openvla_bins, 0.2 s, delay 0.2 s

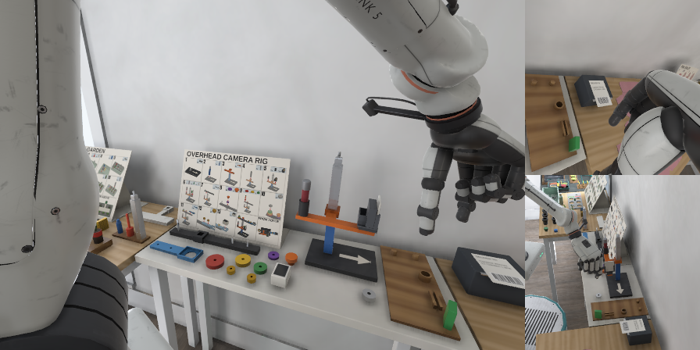R 352 76 435, 5 97 24, 92 -14 37, 63, tips 22 -2 177, 22 102 178, 9 62 105, -14 57 94, -31 56 84. Camera 481, 1 -95 -31

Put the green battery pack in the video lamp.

138 157 137 123 105 119 86 128 135 128 128 128 128 128 128 128 128 128 128 128 128 128
